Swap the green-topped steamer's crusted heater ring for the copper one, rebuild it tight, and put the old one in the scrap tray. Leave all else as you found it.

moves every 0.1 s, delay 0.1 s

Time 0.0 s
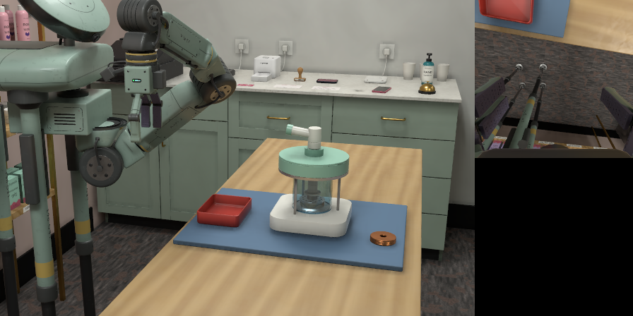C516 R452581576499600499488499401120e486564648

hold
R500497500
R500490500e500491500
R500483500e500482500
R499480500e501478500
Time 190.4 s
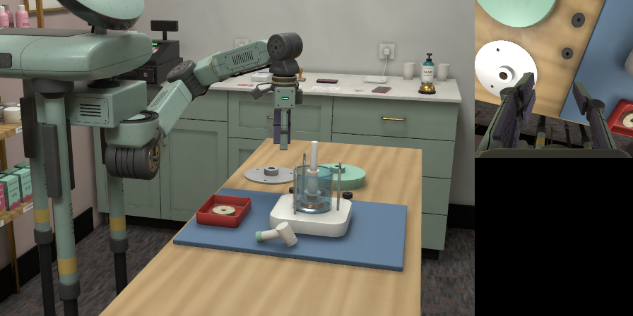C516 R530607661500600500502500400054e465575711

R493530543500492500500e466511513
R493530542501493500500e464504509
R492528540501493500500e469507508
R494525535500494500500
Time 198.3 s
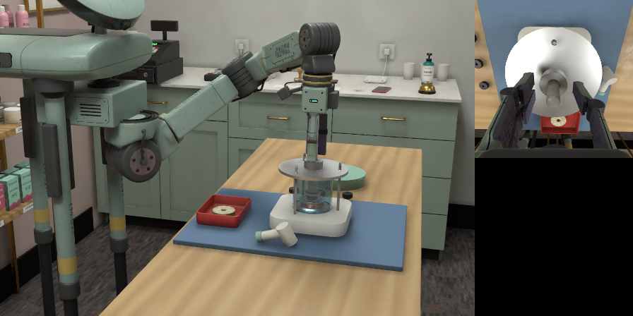C516 R544592592499600500474500403054e505563668

R499466507500494500500
R499475517501486500500
R498489533501473500500e484495521
R497503546500461499500e478500536
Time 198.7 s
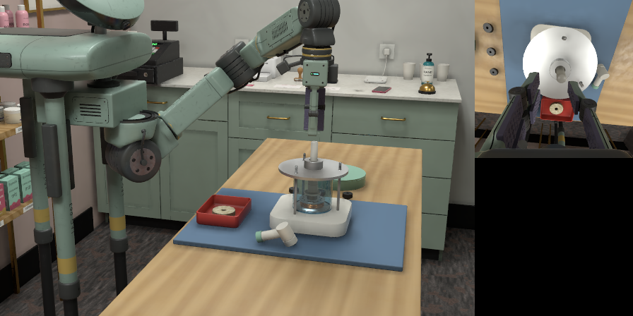C516 R543579597499600501489501401035e502557666

R497517549500459500500e482512542
R497525548500459500500e482516542
R497531544500462500500
R497534542500464500500
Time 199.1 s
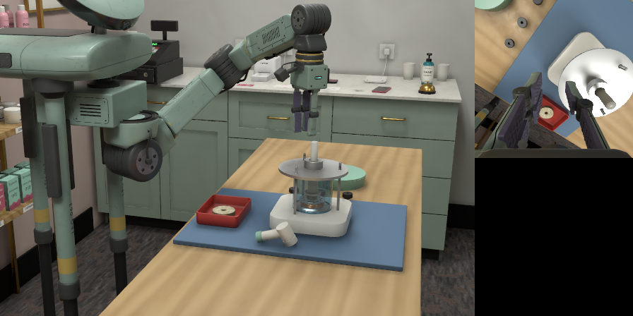C516 R542587618500600500547500412033e493560683

R497537540500467500500e479518533
R497540538501469500500e484525531
R498543535501470500500
R498543532500472500500
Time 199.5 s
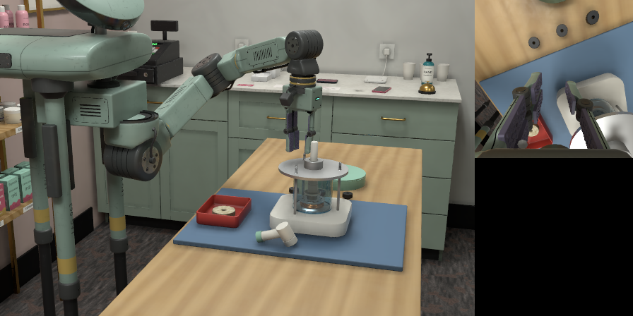C516 R540603635500600500583500444033e484568697

R497544531500473500500
R498544530500475500500
R498537524500480500500
R498528517500486500500
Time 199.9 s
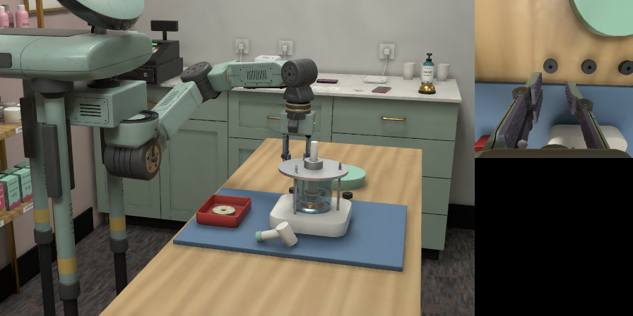C516 R539622648500600500598500479033e475575707

R499515509500493500500
R500505503500497500500
hold
hold
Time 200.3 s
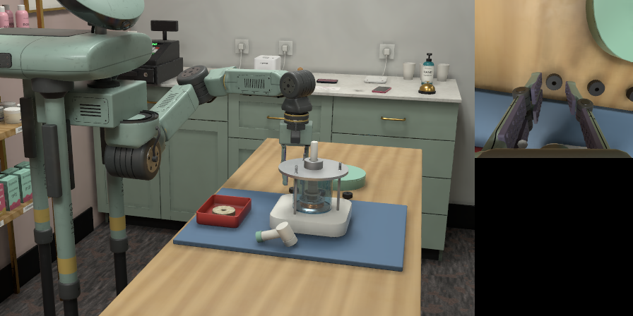C516 R539628651500600500599500489033e471578710

hold
R500500500
R500505500
R500513499
R500517499
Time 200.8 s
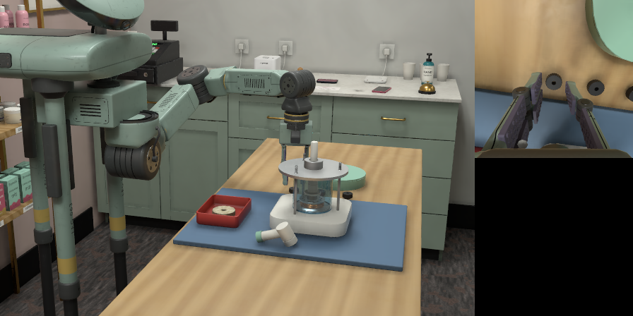C516 R539628651500600500599500489033e471578710

R500515500500501500500
R500510500
hold
hold
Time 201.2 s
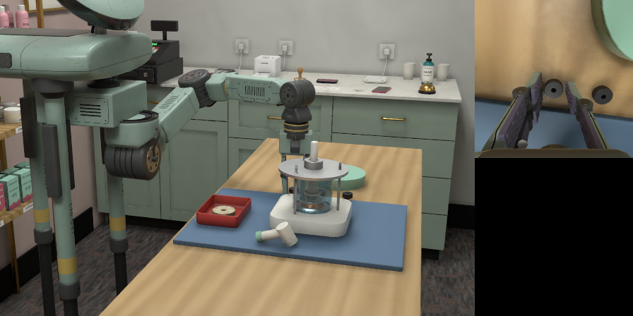C516 R539634651500600500599500488033e472581711

R500500500500500500482
hold
hold
hold
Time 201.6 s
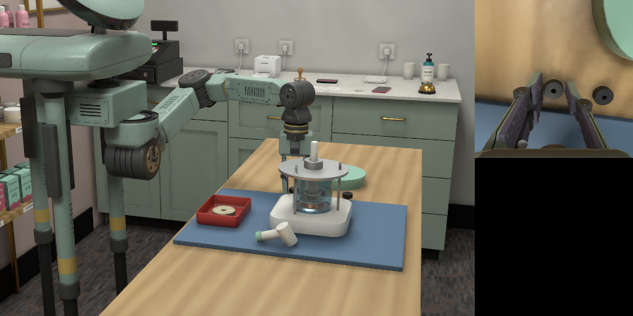C516 R539635651500600500599500488029e472581711

hold
hold
hold
hold
